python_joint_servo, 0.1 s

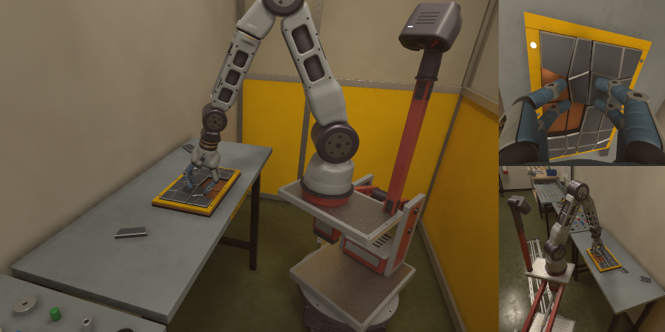R joints 42 20 137 -13 10 17, 608 -295 52, 15 -19 -97, 66 -71 24, 41, tips 18 -30 147, 18 27 146, -18 26 146, -18 -26 145. Torso joints 361. Base. Camera 1051 476 546, -59 -68 -43, -76 65 2
arm.servo_j([0.741, 0.351, 2.385, -0.221, 0.173, 0.298])
arm.gripper.move(0.041)
arm.move_thumb(0.018, -0.030, 0.147)
arm.move_index(0.018, 0.027, 0.146)
arm.move_middle(-0.018, 0.026, 0.146)
arm.move_ring(-0.018, -0.026, 0.145)
torso.move(0.361)
base.move(0.000, 0.000, 0.000)

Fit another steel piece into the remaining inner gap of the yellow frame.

arm.servo_j([0.657, 0.365, 2.293, -0.277, 0.301, 0.590])
arm.gripper.move(0.040)
arm.move_thumb(0.018, -0.028, 0.147)
arm.move_index(0.018, 0.028, 0.147)
arm.move_middle(-0.018, 0.028, 0.147)
arm.move_ring(-0.018, -0.028, 0.147)
